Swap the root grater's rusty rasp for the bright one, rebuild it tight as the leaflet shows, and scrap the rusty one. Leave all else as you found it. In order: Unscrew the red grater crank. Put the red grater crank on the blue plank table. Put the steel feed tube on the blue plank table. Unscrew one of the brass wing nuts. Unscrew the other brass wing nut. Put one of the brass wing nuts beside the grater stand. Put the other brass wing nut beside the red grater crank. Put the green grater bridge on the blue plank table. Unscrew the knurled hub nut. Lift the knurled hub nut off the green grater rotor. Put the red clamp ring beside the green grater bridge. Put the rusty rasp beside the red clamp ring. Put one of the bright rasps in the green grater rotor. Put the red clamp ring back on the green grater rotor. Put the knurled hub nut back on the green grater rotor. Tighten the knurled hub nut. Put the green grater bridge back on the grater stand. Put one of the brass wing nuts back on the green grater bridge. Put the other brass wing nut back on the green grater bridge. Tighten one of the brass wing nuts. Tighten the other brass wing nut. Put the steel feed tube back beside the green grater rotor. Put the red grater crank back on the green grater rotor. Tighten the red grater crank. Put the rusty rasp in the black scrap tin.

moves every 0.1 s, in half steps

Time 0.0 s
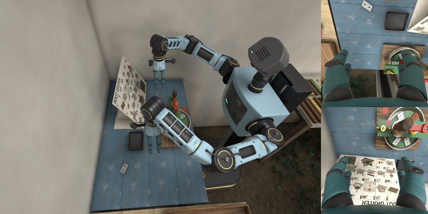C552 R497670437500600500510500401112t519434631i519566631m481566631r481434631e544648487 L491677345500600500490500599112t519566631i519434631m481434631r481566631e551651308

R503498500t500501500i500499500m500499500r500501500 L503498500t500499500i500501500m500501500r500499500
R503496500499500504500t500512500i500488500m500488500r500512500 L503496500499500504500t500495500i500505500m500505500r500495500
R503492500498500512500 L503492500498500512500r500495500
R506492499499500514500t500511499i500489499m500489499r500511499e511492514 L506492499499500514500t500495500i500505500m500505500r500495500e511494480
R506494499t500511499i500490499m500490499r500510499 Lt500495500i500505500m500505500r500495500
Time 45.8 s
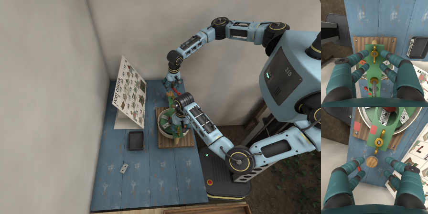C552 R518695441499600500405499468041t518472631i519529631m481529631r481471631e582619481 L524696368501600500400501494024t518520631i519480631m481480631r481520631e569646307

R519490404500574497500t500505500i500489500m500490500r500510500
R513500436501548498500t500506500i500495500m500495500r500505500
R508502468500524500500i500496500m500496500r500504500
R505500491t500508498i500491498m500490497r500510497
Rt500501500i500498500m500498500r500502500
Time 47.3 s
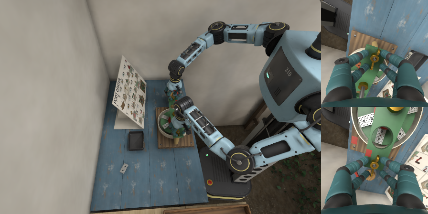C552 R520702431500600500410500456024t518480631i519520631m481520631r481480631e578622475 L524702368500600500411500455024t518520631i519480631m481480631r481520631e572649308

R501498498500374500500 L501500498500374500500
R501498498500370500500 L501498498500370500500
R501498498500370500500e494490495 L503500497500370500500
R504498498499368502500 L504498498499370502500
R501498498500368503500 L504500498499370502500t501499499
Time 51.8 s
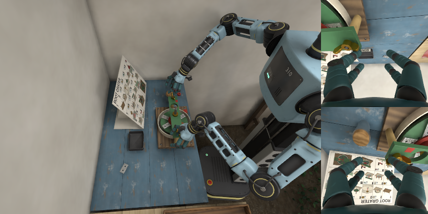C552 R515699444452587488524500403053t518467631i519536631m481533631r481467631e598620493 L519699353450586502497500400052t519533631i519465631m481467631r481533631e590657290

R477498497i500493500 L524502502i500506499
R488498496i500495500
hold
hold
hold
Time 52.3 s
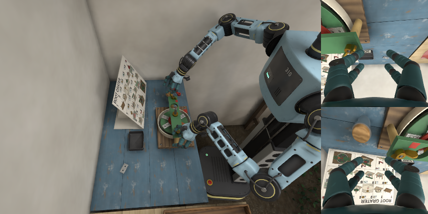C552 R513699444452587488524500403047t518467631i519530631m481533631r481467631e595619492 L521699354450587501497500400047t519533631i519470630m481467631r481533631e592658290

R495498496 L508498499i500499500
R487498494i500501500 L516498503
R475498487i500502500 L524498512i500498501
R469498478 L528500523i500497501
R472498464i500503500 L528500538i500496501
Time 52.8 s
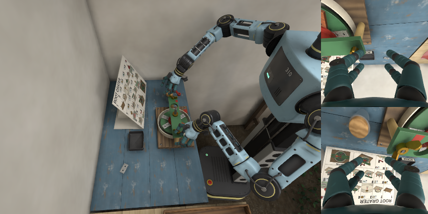C552 R508699442452587488524500403047t518467631i519530631m481533631r481467631e592620490 L525699356450587501497500400047t519533631i519470631m481467631r481533631e592659290

R485498452 L522500552
R506498448i500504500 L506498556i500496500
R524498452i500505500 L487498551i500495500
R540498463 L468498536
R549500478i500505500 L455498520i500494500
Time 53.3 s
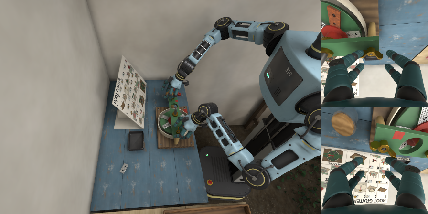C552 R511699432451587488524500403048t518467631i519532631m481533631r481467631e589622487 L523699366450587501497499400049t519533631i519468631m481467631r481533631e589661299

R556500494i500505500 L450498501
R559500510 L451498484
R554500526 L461496466
R541498539 L471498453i500499501
R519498546 L484498443i500501501
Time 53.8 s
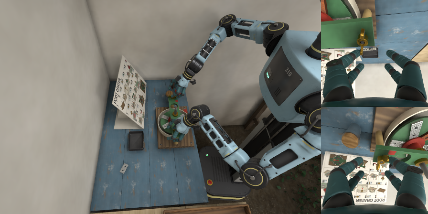C552 R521699437451586488524500403054t518467631i519538631m481533631r481467631e597621492 L514699362450587501497500400055t519533631i519462631m481467631r481533631e586658299

R498498550i500498501 L497498441i500503501
R479500545i500496501 L517498447i500505500
R465498536i500495500 L534500458i500507500
R454498519i500493500e475494487 L547500477i500507499
R447498505i500492500 L553502492i500508499
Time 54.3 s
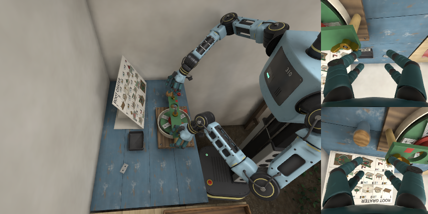C552 R515699444452587488524500403054t518467631i519537632m481533631r481467631e598619494 L519699353450586502497500400052t519533631i519465632m481467631r481533631e590658290

R445498489i500492500 L551502513i500507499
R449498474i500494499 L544502528
R464496458 L533500545
R485496449i500500499 L524498553i500499500
R507498447i500502500 L506498556i500497500
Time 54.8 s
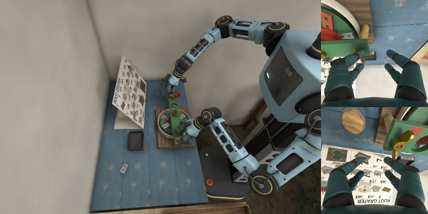C552 R507699438452587488524500403044t518467631i519528630m481533631r481467631e590620488 L526699360450587501497500400044t519533631i519473630m481467631r481533631e593660293

R524498452i500504501 L488498552i500495500
R539498462i500506501 L470498540i500494501
R547498477i500507501 L457498524i500493501
R555500493i500507501 L452498502i500492501
R559500507i500506501 L451498484
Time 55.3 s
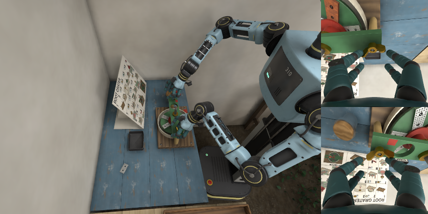C552 R515698432451586488524500403049t518467631i519532631m481533631r481467631e591622488 L519699367450587501497500400050t519533631i519467631m481467631r481533631e587660302

R553500523i500506500 L458496466i500495501
R542500537 L468498453
R522498546i500501500 L483498445i500499500
R501498550 L497498441i500502500
R480498546i500497500 L516498446i500504500
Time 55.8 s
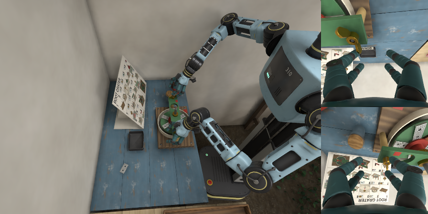C552 R521699441451587488524500403056t518467631i519539632m481533631r481467631e599620494 L514699357450587502497500400056t519533631i519461632m481467631r481533631e587658296

R467498537i500495500 L533500457i500506499
R455498523i500493500 L546500475i500507499
R448498507i500492499e462496480 L553502492i500508499
R445498489i500491499e457504473 L551500511i500507500
R446498474i500493499e453508466 L545500527i500506500
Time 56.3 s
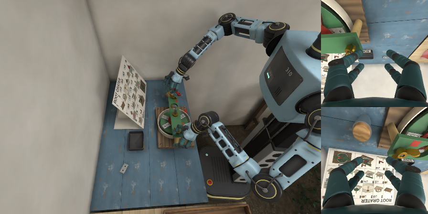C552 R511699444452587488524500403048t518467631i519531631m481533631r481467631e595619492 L523698354450586501497500400048t519533631i519469631m481467631r481533631e592658289

R463498460e457508467 L536500542
R481498451i500499500e466508472 L524500553
R505496447i500502501 L508500556i500498500
R522498451i500504501 L490498554i500495500
R539498462i500506501 L473498540i500494500
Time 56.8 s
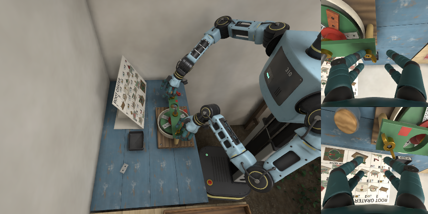C552 R509698434451587488524500403044t518467631i519528631m481533631r481467631e589620487 L525699365450587501497500400044t519533631i519473630m481467631r481533631e591661297

R549500475i500507501 L459496526i500492501
R556500492i500507501 L451498504i500492501
R559500507i500507500 L450498488i500493501
R553500523i500506500 L457498470
R543498535 L469498456
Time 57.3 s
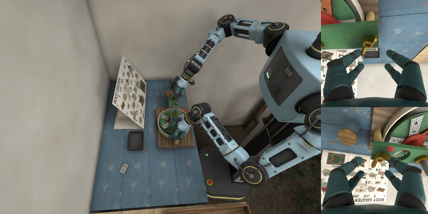C552 R520698434451586488523500403053t518467631i519536631m481533631r481467631e594620491 L515699364450587501497500400054t519533631i519463631m481467631r481533631e586659301

R523498545 L482498446
R504498549i500499500 L494498438i500502500
R483500546i500497500 L513498446i500504500
R467500537i500495500 L530500454i500505500
R454498522i500494500 L547500474i500506500
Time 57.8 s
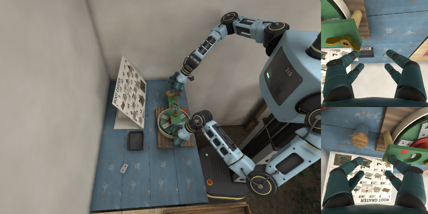C552 R518698444452587488524500403056t518467631i519539631m481533631r481467631e599618494 L516698354450586502497500400055t519533631i519462631m481467631r481533631e589658293

R448498507i500493500 L554502490i500507500
R449496489i500492499 L549502509i500507499
R457498480i500496500 L538500520
R472498477i500499500 L527500524i500501500
R487498481i500501500 L515498520i500499500
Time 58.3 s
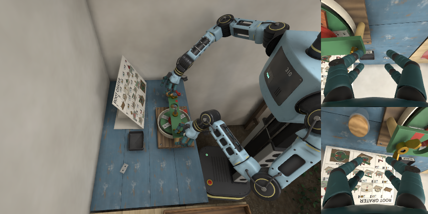C552 R508698442452587488524500403049t518467631i519532631m481533631r481467631e592620490 L524698356450587501497500400048t519533631i519469631m481467631r481533631e593659291

R497498487 L508498512i500498500
hold
hold
hold
R508480494502504491500 L501482506499498492500
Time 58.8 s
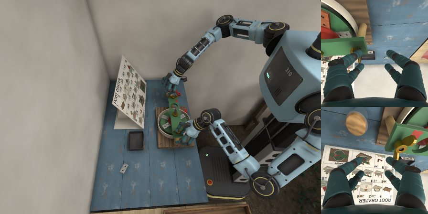C552 R508698441452587488524500403050t518467631i519533631m481533631r481467631e591620489 L525698357450587501497500400050t519533631i519467631m481467631r481533631e593659292

R517464485504508480500t500506500i500494500m500494500r500506500 L499466514499496479500t500494500i500506500m500506500r500494500
R532462470509516458500t500512500i500488500m500488500r500512500e457474473 L493464531500492456500t500488500i500512500m500512500r500488500
R547478455511520436500t500512500i500488500m500488500r500512500e435480450 L490476546501490436500t500488500i500512500m500512500r500488500
R552492449511522429500t500507498i500490498m500489498r500511498e425486434 L490492554501488429500t500494499i500510498m500511497r500489498
R549500452509520432500t500503500i500496500m500496500r500504500e435500431 L494498549503490433500t500497500i500503500m500504500r500496500
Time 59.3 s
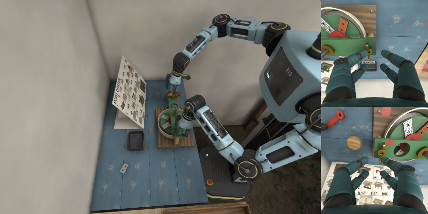C552 R516694434485599498511499401025t518480630i519520630m481520631r481480631e583616483 L524694365486599499504499400025t519521631i519480630m481480630r481520631e581657306

R535500467505514453500t500508497i500488496m500488496r500512496 L497500532503494456500t500492498i500511497m500512496r500489496
R522498482t500499500i500501500m500500501r500500501 Lt500484494i500522491m500523490r500477490
Rt500498501i500502501m500502501r500498501 L506498502t500497499i500505499m500506499r500494499
Lt500507502i500492503m500491503r500509503
Rt500499501 Lt500510504r500513505
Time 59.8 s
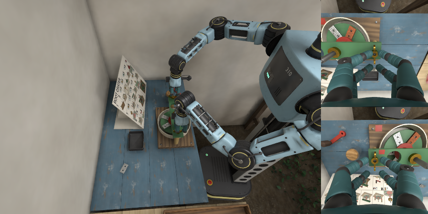C552 R520694431500600500506500400024t518480631i519519631m481519631r481481631e578617477 L524694368500600500505500400014t519517630i519486629m481487629r481514629e577654315

R501502498 L498504499i500491503
R500520497502502501500m500501500 L498520499502498501500
R503536497502506501500 L501536498502496501500m500498501
R504544495 L503542497
R505538497 L503538497
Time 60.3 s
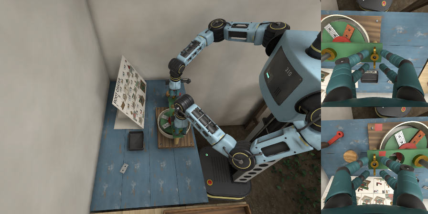C552 R520700431500600500504500400024t518480631i519520631m481520631r481480631e577619475 L524700368500600500507500400023t519520631i519481631m481480631r481519631e578655315

R504524498500502500500
L503510500
hold
Rt500505500i500495500m500495500r500505500 Lt500495500i500504500m500505500r500495500
hold
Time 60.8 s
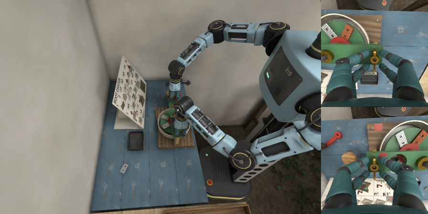C552 R520702431500600500503500400020t518482631i519518631m481518631r481482631e577621475 L524702368500600500507500400019t519518631i519482631m481482631r481518631e578656315

Rt500505500m500495500r500505500 Lt500495500i500504500m500505500
Rt500505500i500495500m500495500r500505500 Lt500495500i500504500m500505500r500495500
Rt500505500i500495500m500495500r500505500 Lt500495500i500504500m500505500r500495500
Rt500505500i500495500m500495500r500505500 Lt500495500i500504500m500505500r500495500
Rt500505500i500495500m500495500r500505500 Lt500495500i500504500m500505500r500495500
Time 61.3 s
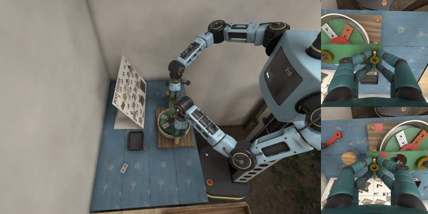C552 R520702431500600500503500400005t518490631i519511631m481511631r481489631e577621475 L524702368500600500507500400006t519510631i519488631m481489631r481511631e578656315

Rt500505500i500495500m500495500r500505500 Lt500495500i500504500m500505500r500495500
Rt500501500i500495500m500495500r500506500 Lt499500500i500504500m500505500r500498500
Rt500507497i500491496m500490496r500510496 Lt500501500i500502501m500501500r500500499
Rt500519489i500474484m500474483r500527483 Lt500487494i500517492m500518491r500481491
Rt500528481i500462469m500461468r500539467 Lt500475486i500532479m500533477r500466477
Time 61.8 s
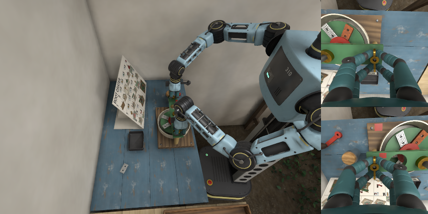C552 R520702431500600500503500400000t518493631i519508631m481508631r481493631e577621475 L524702368500600500507500400000t519507631i519492631m481493631r481508631e578656315

Rt500530478i500459464m500459463r500541462 Lt500469478i500540465m500542463r500457464
R501494498t500529480i500460465m500459464r500541464 L503494500
R503490497t500528480r500540464 L503490500
R503490497 Lt500472480
hold
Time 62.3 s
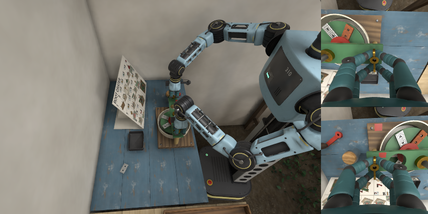C552 R520701431500600500503500400000t518493630i519507631m481507631r481493631e577620475 L524701368500600500507500400000t519506630i519492631m481493631r481507631e578656314

hold
hold
R509474505502496501500 L510476490500496500500
R519460515502492501500 L521460481500492500500
R541476541500480500500 L547476458500482500500
R565512563500468500500 L572512437500472500500
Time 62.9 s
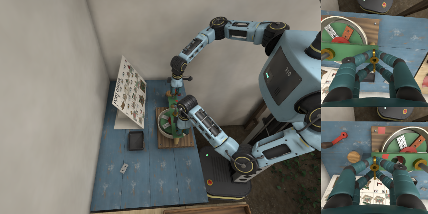C552 R524697435500600500510500401000t518493630i519507631m481507631r481493631e580618479 L528697364499600500514501401000t519506630i519492630m481493631r481507630e580657311

R578546579500460500500 L586548423500464500500
R579568580500460500500e558506550 L587568422500464500500
R568586571501464498500 L577586428498468499500
R556596558501472498500 L564596441500474497500
R538602539501480498500 L544604459500482497500
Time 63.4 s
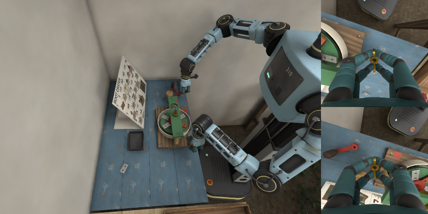C552 R538714450500600501536501407000t518493630i519507631m481507631r481493631e592620489 L544714350500600500537501407000t519506630i519492631m481493631r481507630e598664297

R524606522 L527608473500488500500
R512606510500494500500 L513608487
R505602504 L507604495
R503584500t500527481i500460464 L503586500500500500500
R501562498t500522487i500467475m500466475r500533475 L503564500t500478487i500533476m500534475r500467476
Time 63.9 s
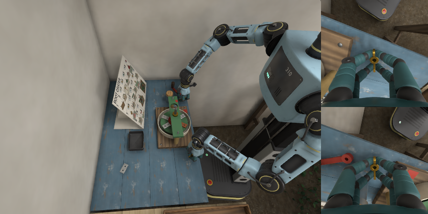C552 R540736453501600500540500408000t518493630i519507630m481507631r481493631e590630483 L547736347500600500540500408000t519506630i519492631m481493631r481507630e604666298

R503534497t500508497i500487494m500487494r500513494 L500534500t500492497i500513494m500513494r500487494
Rt500499500i500501500m500501500r500499500 L501514498t500501500i500499500m500499500r500501500
Rt500497500i500503500m500503500r500497500 Lt500503500i500497500m500497500r500503500
Rt500496500i500505500m500505500r500496500 Lt500505500i500495500m500495500r500505500
Rt500488499i500511499m500512499r500488499 Lt500512500i500489500m500488500r500512500
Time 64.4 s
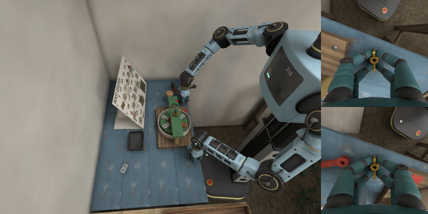C552 R541739452500600500540500408007t518489631i519512631m481512631r481489631e590633481 L547739347500600500540500408007t519511631i519487631m481488631r481512631e603666299

Rt500489500i500510500m500510500 Li500489500m500489499r500510500
Rt500493500i500507500r500493500 Lt500507500i500494500m500493499
Rm500502500 Lm500498500
Rt500500501
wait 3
R501470498500502500500e498480512 L503472500
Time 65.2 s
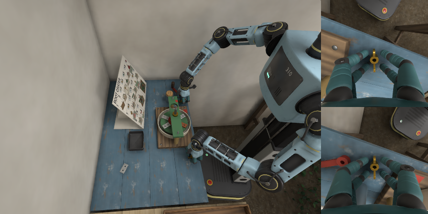C552 R540739452500600500540500408025t518480631i519520631m481520631r481480631e590633481 L546739347500600500540500408024t519520631i519479631m481480631r481520631e603666299

R500440497500510500500t500494500i500506500m500506500r500494500 L503444500
R497412497500536500500t500490500i500510500m500511500r500490500 L501420498
R494400492500566500500 L502410501500502500500e496496489
R489396491500596500500r500494500 L500404503500506500500e491494492
R486394489500614500500 L499402507500510500500
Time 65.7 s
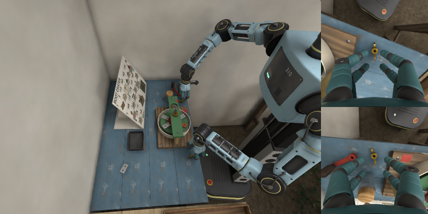C552 R539722451499600501508501400043t518470631i519529631m481530631r481471631e592624488 L547723348499600500539501408024t519520631i519479631m481480631r481520631e603665296

R486396489498624499500 L494398511500514500500
R485398487498630499500 L493398515498518499500t500506500i500494500m500493500r500506500
R485398487498632499500e500468510 L490396525498528499500t500518500i500482500m500482500r500518500
R486400486500630500500 L485398537498542499500t500523500i500477500m500477500r500523500
R488408490500620500500 L473406558501564498500t500517500i500482500r500518500e412466529
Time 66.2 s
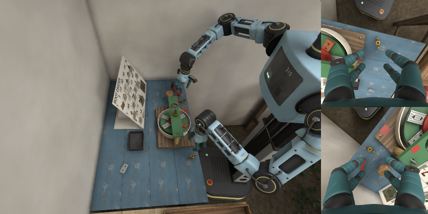C552 R536700449499600500424500435044t518470631i519530631m481531631r481470631e594618491 L544702352499600500523500403054t519536631i519466631m481466632r481534631e596663297

R490424490500602500500 L464420579501584498500e383438526
R494450492498566499500 L454448597500604500500e373420533
L448474605498618499500e386422557
L446490611500626500500
R503496500 L446496613501626498500
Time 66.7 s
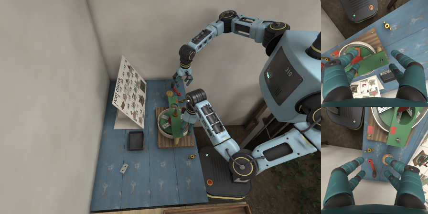C552 R534690448500600500403500477044t518470631i519530631m481531631r481470631e594615492 L534691372500600499449499414071t519544631i519456631m481456631r481544631e572649307

R503498500500500500500 L449500610502622501500
L452506603503612503500
L458516590503600503500
R503498497 L465526575503584503500
L477540551503560503500
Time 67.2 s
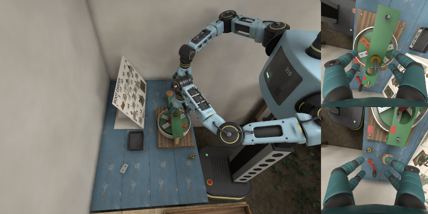C552 R534690448500600500403500477044t518470631i519530631m481531631r481470631e594615492 L524694394501600499403501477072t519544631i519456631m481456631r481544631e564638329

L486546530503536503500
L493536512502518504500
hold
hold
hold
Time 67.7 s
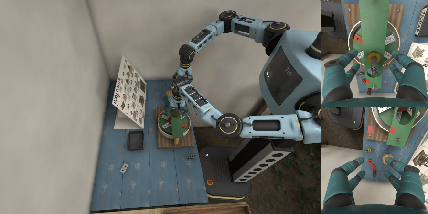C552 R534690448500600500403500477044t518470631i519530631m481531631r481470631e594615492 L522700398499600500400499494072t519544631i519456631m481456631r481544631e565637335

hold
L504518498501500498500
L505534497
L505542497
L505536497
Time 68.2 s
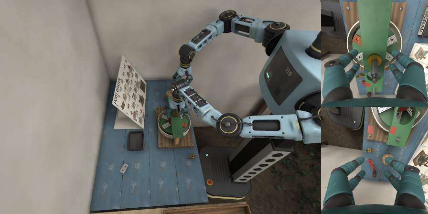C552 R534690448500600500403500477044t518470631i519530631m481531631r481470631e594615492 L522705398500600500400500494072t519544631i519456631m481456631r481544631e566638336

L504522498
hold
hold
Lt500494500i500505500m500505500r500494500
Lt500488500i500511500m500511500r500488500
